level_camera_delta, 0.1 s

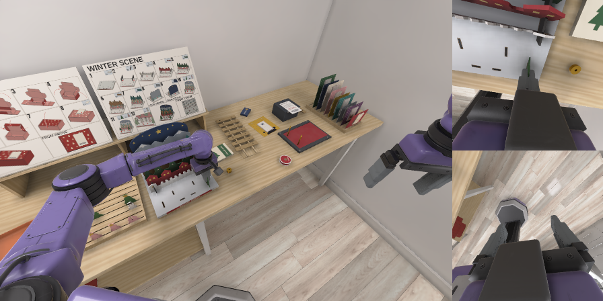R 372 342 216, 0 100 0, 99 0 -16, 94. L -84 641 434, 0 100 0, 85 0 52, 3. Base. Camera 702, 0 74 68, 100 0 0

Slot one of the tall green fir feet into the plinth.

R500500501 L500503500500499500510 B500500500
